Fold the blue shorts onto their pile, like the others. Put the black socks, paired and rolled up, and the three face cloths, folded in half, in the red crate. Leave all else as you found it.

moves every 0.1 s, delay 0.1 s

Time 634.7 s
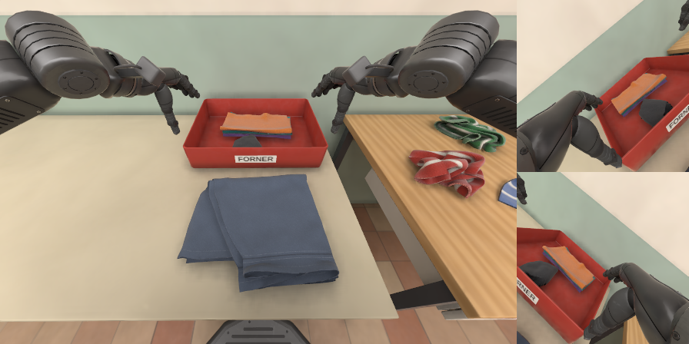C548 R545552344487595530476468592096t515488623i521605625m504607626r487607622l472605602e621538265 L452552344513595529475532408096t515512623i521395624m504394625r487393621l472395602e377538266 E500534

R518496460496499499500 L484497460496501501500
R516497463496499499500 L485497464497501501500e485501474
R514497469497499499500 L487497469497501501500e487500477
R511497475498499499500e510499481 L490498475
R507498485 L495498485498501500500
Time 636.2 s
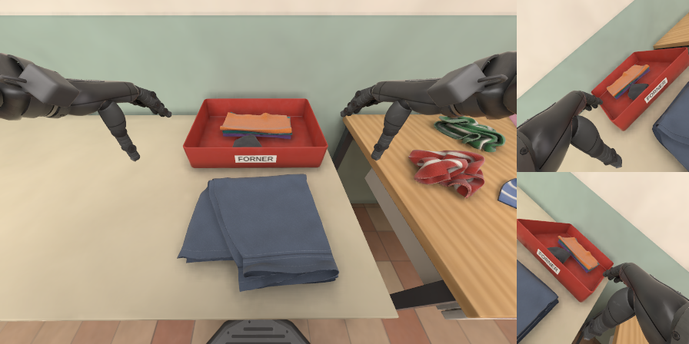C548 R554551325488596524474474593096t515488623i521605625m504607626r487607622l472605602e629539252 L444551326513596523473526407096t515512623i521395624m504394625r487393621l472395602e369539252 E500534

hold
hold
hold
hold
hold
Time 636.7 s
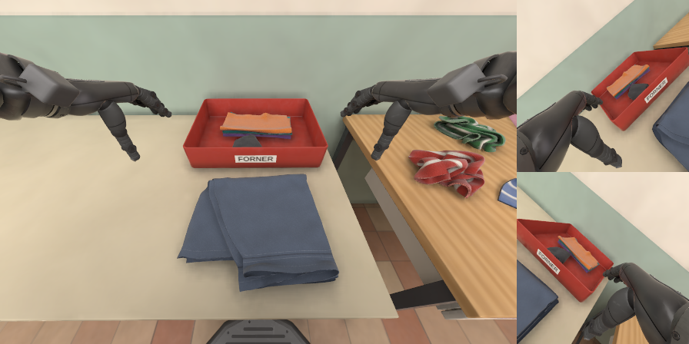C548 R554551325488596524474474593096t515488623i521605625m504607626r487607622l472605602e629539252 L445551326513596523473526407096t515512623i521395624m504394625r487393621l472395602e369539252 E500534

done
